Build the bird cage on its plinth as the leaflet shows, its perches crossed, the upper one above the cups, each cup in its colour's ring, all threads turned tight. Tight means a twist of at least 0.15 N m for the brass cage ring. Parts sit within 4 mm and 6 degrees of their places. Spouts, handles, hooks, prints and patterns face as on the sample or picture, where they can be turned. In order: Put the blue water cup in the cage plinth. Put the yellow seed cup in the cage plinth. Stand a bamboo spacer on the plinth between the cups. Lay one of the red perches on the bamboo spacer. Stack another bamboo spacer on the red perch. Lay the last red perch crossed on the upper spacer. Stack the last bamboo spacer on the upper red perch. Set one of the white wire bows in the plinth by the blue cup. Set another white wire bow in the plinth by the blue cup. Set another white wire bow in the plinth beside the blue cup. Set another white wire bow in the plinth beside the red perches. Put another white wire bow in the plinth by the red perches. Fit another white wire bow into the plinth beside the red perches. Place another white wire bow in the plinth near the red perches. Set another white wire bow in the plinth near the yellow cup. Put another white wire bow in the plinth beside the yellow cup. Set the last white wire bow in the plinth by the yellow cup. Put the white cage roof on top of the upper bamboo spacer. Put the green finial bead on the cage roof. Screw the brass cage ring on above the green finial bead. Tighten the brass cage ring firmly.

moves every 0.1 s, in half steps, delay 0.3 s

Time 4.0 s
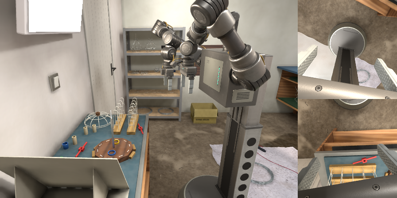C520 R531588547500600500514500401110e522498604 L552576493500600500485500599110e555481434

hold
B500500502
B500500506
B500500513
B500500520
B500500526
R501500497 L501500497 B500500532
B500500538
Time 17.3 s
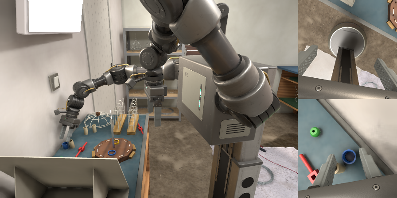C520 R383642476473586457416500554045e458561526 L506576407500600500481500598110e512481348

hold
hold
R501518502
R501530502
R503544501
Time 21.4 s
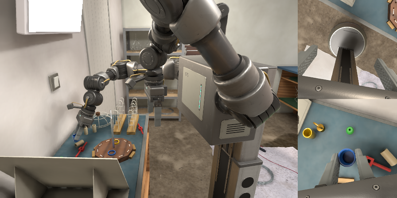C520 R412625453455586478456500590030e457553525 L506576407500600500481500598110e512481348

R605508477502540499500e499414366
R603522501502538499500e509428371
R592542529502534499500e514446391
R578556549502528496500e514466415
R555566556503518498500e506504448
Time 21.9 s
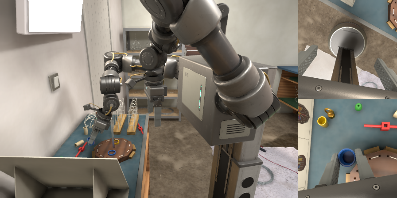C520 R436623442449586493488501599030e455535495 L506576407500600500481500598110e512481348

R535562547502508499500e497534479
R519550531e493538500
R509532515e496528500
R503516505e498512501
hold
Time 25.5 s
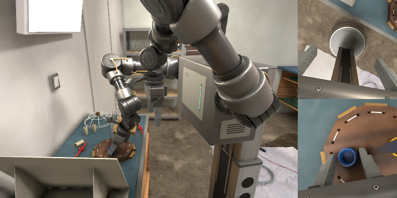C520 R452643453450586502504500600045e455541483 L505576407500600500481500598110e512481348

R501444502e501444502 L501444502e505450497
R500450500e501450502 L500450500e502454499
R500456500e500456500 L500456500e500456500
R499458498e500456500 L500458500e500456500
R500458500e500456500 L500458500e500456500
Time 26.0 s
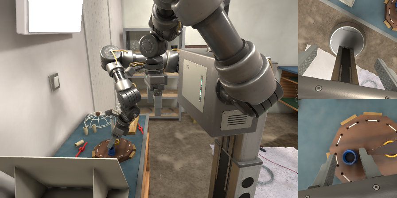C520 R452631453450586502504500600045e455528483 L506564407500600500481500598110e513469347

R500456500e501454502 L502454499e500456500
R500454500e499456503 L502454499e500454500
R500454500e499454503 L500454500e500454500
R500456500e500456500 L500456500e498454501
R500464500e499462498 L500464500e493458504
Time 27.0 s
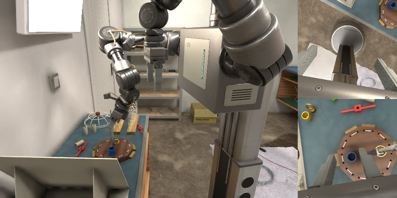C520 R452612453450586502504500600045e455510483 L506545407500600500481500598110e511450348

hold
R500496500 L499498498
R502480496 L491498482
R500464488 L478496460
R483454468500500504500 L466496432
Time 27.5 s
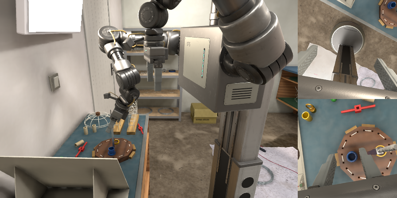C520 R452612453450586502504500600045e455510483 L506545407500600500481500598110e512450348

R464460447501500509500 L455498413
R439484434502500511500 L452502408
R422512432501500509500 L453504414e521518438
R410536440499500510500e501540474 L464504440
R406550449498500513500e502552476 L477500465
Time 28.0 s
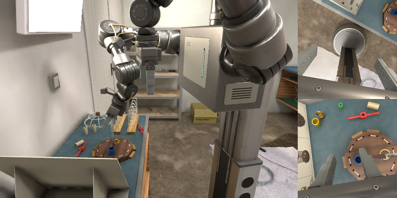C520 R446604445446584503504500600045e457504478 L497544391500600500481500598110e515454333

R409558454498500513500e498578485 L491498489
R412562457500500512500e501590490 L498498497
R413568459500500512500e504594491
R413572456501498513500e513592478
R418574456500498512500e521600473
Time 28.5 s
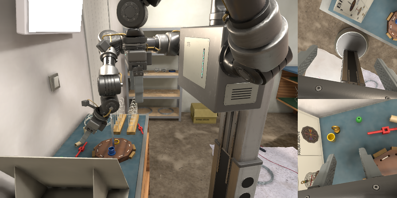C520 R424616431439579503505500600045e457519473 L492545382500600500481500598110e518456327

R420576457500498512500e529598466
R436574464498500513500e535600469
R452570470e539594472
R474554483500500507500
R486536492
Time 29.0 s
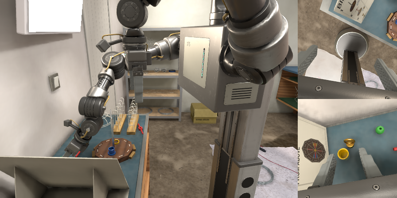C520 R404634421432573503505500600045e463542466 L492545382500600500481500598110e518456327

R496516498
hold
R500500500
hold
hold
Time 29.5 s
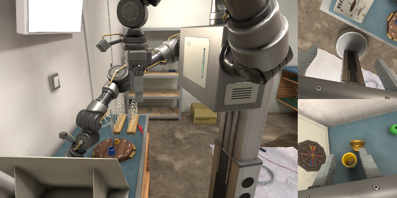C520 R401642418430571503505500600045e468552462 L492545382500600500481500598110e517456327

R500514500
R500526500499500503500e511530503
R500536500e518540499
R499536503
R500526500
R500518500
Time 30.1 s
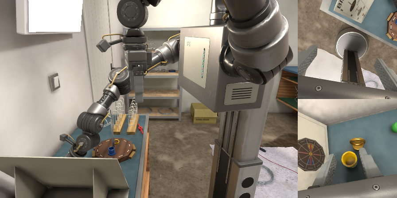C520 R400646418429571503505500600045e470557462 L492545382500600500481500598110e518456327

hold
R502502499
hold
hold
hold
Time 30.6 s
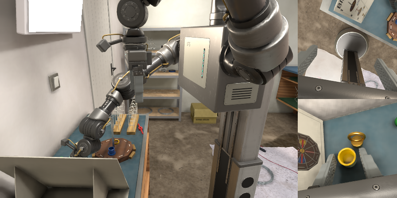C520 R400650418429570503505500600045e473560460 L492545382500600500481500598110e518456327

R500500500500500500460
R500500500500500500460
R500500500500500500460
R500500500500500500460
hold
hold
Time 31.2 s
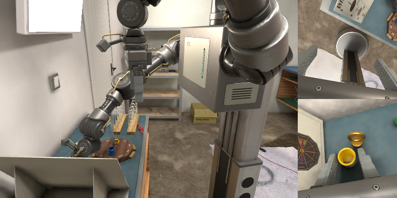C520 R400650418429570503505500600031e473560460 L492545382500600500481500598110e518456327

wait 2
R501480502500498500500
R502456503500496500500
R503426512500490500500
R507412524501486497500
R508406544500484500500
R513410560500484500500
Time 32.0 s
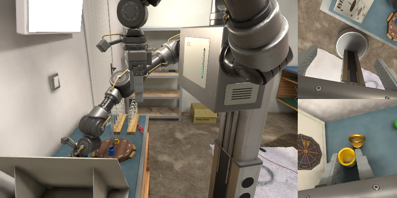C520 R401645418429570502503500600030e467554466 L492545382500600500481500598110e518456327

R514424578500482500500
R516434588502482499500e469420616
R516446597502482499500e480426619
R519452601499482498500e495436627
R523462605499482498500e508460645
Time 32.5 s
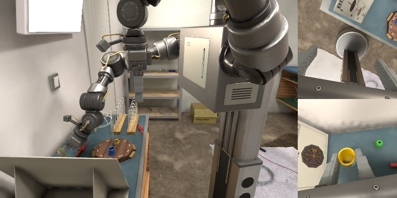C520 R403624431429570492488500599030e455534492 L492545382500600500481500598110e518456327

R529468606500482500500e521476651
R537478604500482500500e536498653
R546484601500480500500e551510656
R558498593500480500500e561520645
R570508582500482500500e567528628
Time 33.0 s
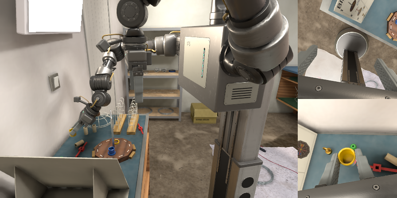C520 R409614456432571481474500596030e457524525 L492545382500600500481500598110e518456327

R581526566500482500500e571544611
R587536548500484500500e570554589
R593550531500486500500e559556563
R594558516498490501500
R590566502e548582525
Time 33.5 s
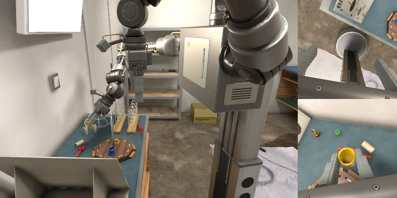C520 R425615476436571471459500591030e473532556 L492545382500600500481500598110e518456327

R583570495e543592509
R569570491
R552562490
R532546490 L500500500
R515528493
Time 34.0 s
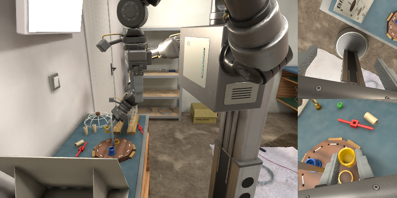C520 R447631479437571467454500589030e484551561 L492545382500600500481500598110e518456327

R505512497
hold
hold
hold
R498502501
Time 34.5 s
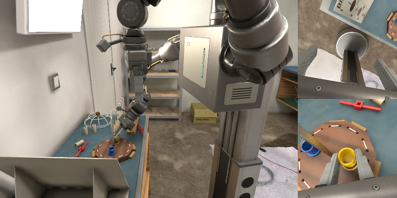C520 R453639477437570467454500589030e486558559 L492545382500600500481500598110e517456327

R498504501
R500508500
R500508500
R500510500
R500510500
R502510499
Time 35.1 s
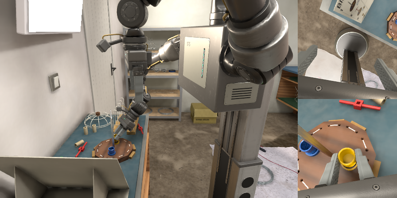C520 R452640478437570467454500589030e486559558 L492545382500600500481500598110e518456327

R502510499
R502510499
R500508500
hold
hold
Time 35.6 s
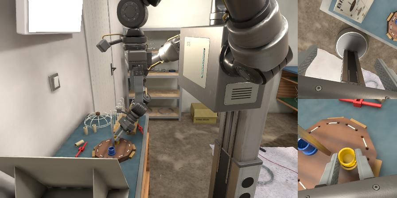C520 R452643478437570467454500589030e486560558 L492545382500600500481500598110e517456327

R500502500502500499516
hold
hold
R500500500
hold
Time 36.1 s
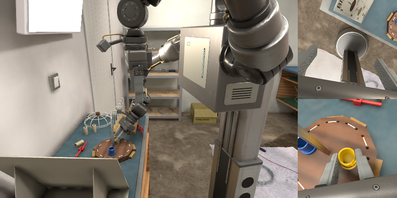C520 R453644478437571468454500589039e486560557 L492545382500600500481500598110e517456327

hold
R502482503500498500493
R501462509
R486444515498494501500
R465440519499488503500e495432534
R437444519499480503500e486418527
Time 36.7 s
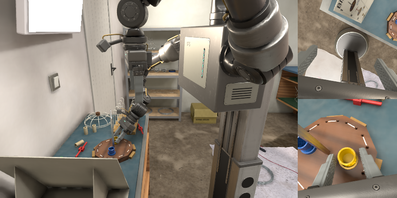C520 R453642478438571467453500588045e486558559 L492545382500600500481500598110e517456327

R414456516500476500500
R401472513500476500500
R395484512500476500500
R395492507498474501500
R392496507498474501500
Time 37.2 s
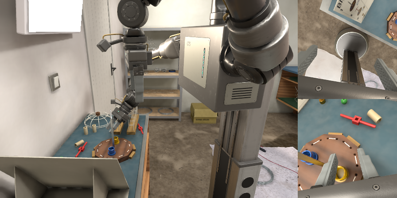C520 R439629482442570458442500581039e483542564 L492545382500600500481500598110e517456327

R395502507500476500500e458486457
R394506505500476500500
R397514508498476501500
R403522509498476501500
R421532508498480501500
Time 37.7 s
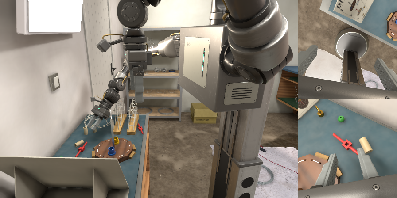C520 R413628484451569446426500567039e475537556 L492545382500600500481500598110e518456327

R441538507501486502500
R465536504
R483526503501498502500
R496514500
hold
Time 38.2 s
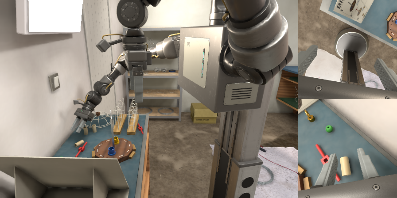C520 R393635486461568438416500554039e468546542 L492545382500600500481500598110e518456327

hold
hold
R506496517
R510490536
R516482562
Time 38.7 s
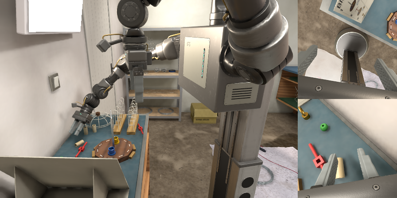C520 R392638486461568438415500553039e468548540 L492545382500600500481500598110e518456327

R520476576
R524480591
R526490590
R523506577
R518518557
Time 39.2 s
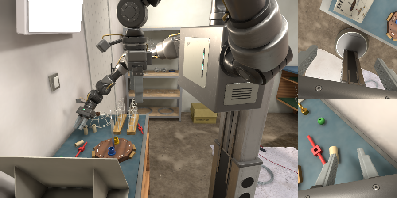C520 R396634500460568439416499554039e472543551 L492545382500600500481500598110e518456327

R511524533
R504520519
hold
hold
R502500499
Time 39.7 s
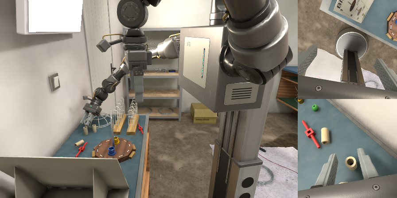C520 R400637513461568438415500553039e477546555 L492545382500600500481500598110e518456327

hold
hold
R500514500
R500526500
R500536500
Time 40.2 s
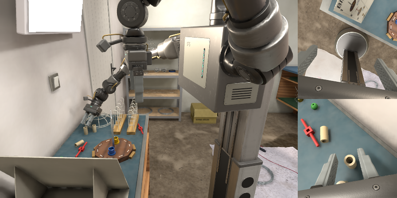C520 R400638513461568438416500553039e477546555 L492545382500600500481500598110e518456327

R500534500
R501528497
R500516500
R500506500
hold
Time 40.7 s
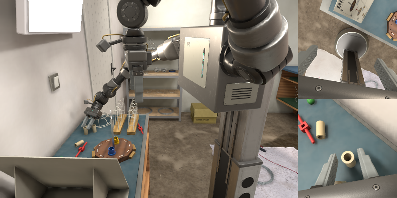C520 R400645513461568438415500553039e476553551 L492545382500600500481500598110e518456327

hold
hold
R500500500500500500461
hold
hold
hold
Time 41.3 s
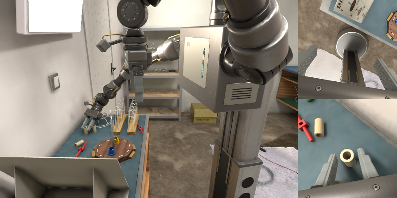C520 R400646513461568438416500554035e476554551 L492545382500600500481500598110e518456327

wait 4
R502480499500498500500
R504456495500492500500
R512428488500482500500
R523414479500472500500
R533404469499466498500
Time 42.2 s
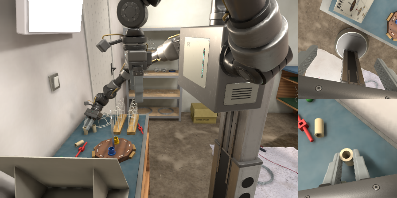C520 R400644513461568438415500553021e476550553 L492545382500600500481500598110e518456327

R540404462499462498500e497424523
R548404455499460498500e501428521
R552408450500458500500e502434515
R555408448500458500500e502438511
R557412447500460500500
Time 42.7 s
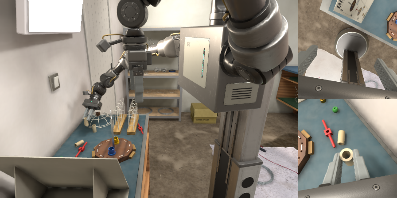C520 R407623507478568430405500530021e476532559 L492545382500600500481500598110e518456327

R557412447499460498500
R558412449501460497500e494446494
R558412449499458498500
R558414449500458500500
R559418446500460500500
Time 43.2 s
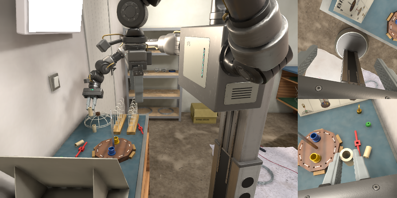C520 R420601495501568427400500498021e476517561 L492545382500600500481500598110e517456327

R564422443502460499500
R569432440501460497500
R572444433499460498500
R573466431500460500500
R572488433500462500500
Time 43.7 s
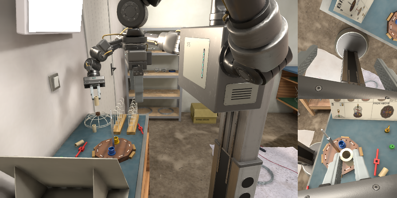C520 R435581482525569432406500465021e473504556 L492545382500600500481500598110e518456327

R560512445500466500500
R547530458499472498500
R528532476499482498500
R513524490500490500500
R503512498
